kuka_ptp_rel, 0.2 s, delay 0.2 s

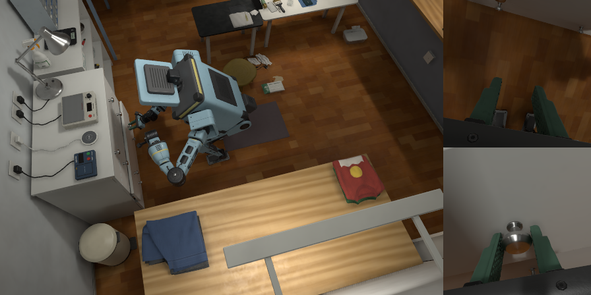R joints 61 24 -54 87 -37 -46 82, 642 -158 375, 91 1 -42, 0 -100 -1, 34. L joints 125 58 -83 135 78 -83 78, 463 200 621, 18 -14 -97, 1 -99 14, 39. Torso joints 115. Base. Camera 208 1154 2414, -10 -43 -90, -97 23 -1

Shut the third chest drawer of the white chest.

R: PTP_REL {A1 0.26, A2 -0.17, A3 0.05, A4 -0.43, A5 0.12, A6 0.22, A7 -0.06}
R: GRIP(0.2)
